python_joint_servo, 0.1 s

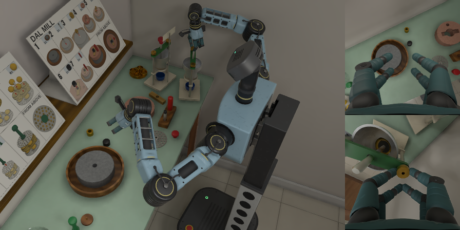R joints 123 67 -111 91 -83 106 -119, 458 -419 260, -7 -13 -99, 77 -64 3, 20, tips 19 -16 130, 19 19 131, -19 5 126, -19 -5 126. L joints 112 81 -88 128 -94 81 -59, 466 282 300, 55 -7 -83, -27 -96 -10, 39, tips 18 27 131, 19 -28 131, -19 -27 131, -19 27 131. Torso joints 732. Base. Camera -150 1011 1386, 31 -61 -73, -87 -49 4
right.servo_j([2.149, 1.172, -1.943, 1.587, -1.447, 1.848, -2.074])
right.gripper.move(0.020)
right.move_thumb(0.019, -0.016, 0.130)
right.move_index(0.019, 0.019, 0.131)
right.move_middle(-0.019, 0.005, 0.126)
right.move_ring(-0.019, -0.005, 0.126)
left.servo_j([1.959, 1.415, -1.535, 2.239, -1.646, 1.407, -1.034])
left.gripper.move(0.039)
left.move_thumb(0.018, 0.027, 0.131)
left.move_index(0.019, -0.028, 0.131)
left.move_middle(-0.019, -0.027, 0.131)
left.move_ring(-0.019, 0.027, 0.131)
torso.move(0.732)
base.move(0.000, 0.000, 0.000)

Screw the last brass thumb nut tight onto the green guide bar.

right.servo_j([2.154, 1.139, -1.969, 1.514, -1.336, 1.872, -1.409])
right.gripper.move(0.005)
right.move_thumb(0.019, 0.014, 0.113)
right.move_index(0.019, -0.027, 0.098)
right.move_middle(-0.019, -0.026, 0.102)
right.move_ring(-0.019, 0.026, 0.102)
left.servo_j([1.960, 1.413, -1.533, 2.235, -1.644, 1.410, -1.036])
torso.move(0.731)
